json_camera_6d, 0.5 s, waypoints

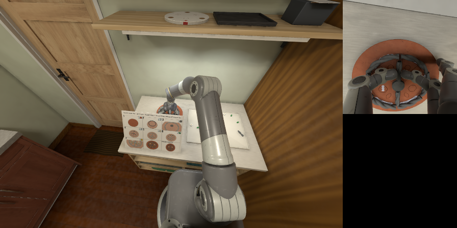R -21 16 1045, -9 62 78, -99 -11 -2, 7, tips 0 -18 159, 30 100 173, 0 12 161, -30 100 173. Base. Camera 1703, 0 -63 -77
{"arm": {"position": [-0.021, 0.016, 1.045], "rotation": [-0.076, 0.775, -0.628, -0.993, -0.115, -0.021], "gripper": 0.007, "thumb": [0.000, -0.018, 0.159], "index": [0.030, 0.100, 0.173], "middle": [0.000, 0.012, 0.161], "ring": [-0.030, 0.100, 0.173]}, "base": [0.000, 0.000, 0.000]}

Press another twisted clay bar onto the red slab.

{"arm": {"position": [-0.008, 0.003, 1.023], "rotation": [-0.131, 0.769, -0.626, -0.988, -0.157, 0.015], "gripper": 0.027, "thumb": [0.000, -0.028, 0.158], "index": [0.030, 0.116, 0.164], "middle": [0.000, 0.025, 0.161], "ring": [-0.030, 0.115, 0.164]}, "base": [0.000, 0.000, 0.000]}
